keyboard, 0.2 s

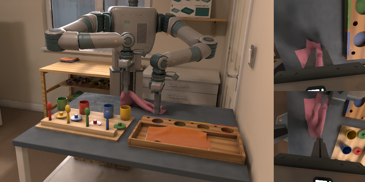R -43 402 1264, 0 100 0, -25 0 -97, 2. L 117 492 1213, 2 100 7, -25 7 -97, 24. Base. Camera 505, 1 30 95, 100 -3 0

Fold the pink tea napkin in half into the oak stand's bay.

R> z3 L> w3 x9
